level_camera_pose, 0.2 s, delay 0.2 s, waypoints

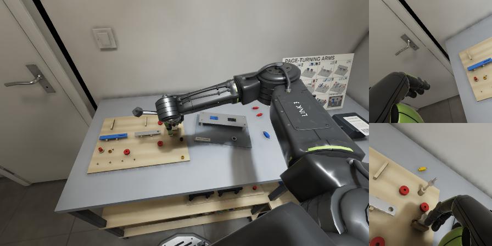R -56 480 433, 2 100 -1, 3 1 100, 41, tips 15 18 125, 24 74 126, 6 74 125, -10 40 66, -21 39 59. L -390 200 141, 0 100 0, 39 0 -92, 96, tips 15 12 123, 21 -106 124, 4 -106 125, -13 -107 122, -28 -104 102. Base. Head -23 46. Camera 575, 0 72 70, 100 0 0
R486620358502600499503501600041t500500500i500500500m500500500r500500500l500500500 L403550285500600500539500408096t500500500i500500500m500500500r500500500l500500500 B500500500 E500500

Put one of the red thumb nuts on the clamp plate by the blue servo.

R473625352502600499505501600023t501509498i500495499m500496499r500500499l500500499 L402550285
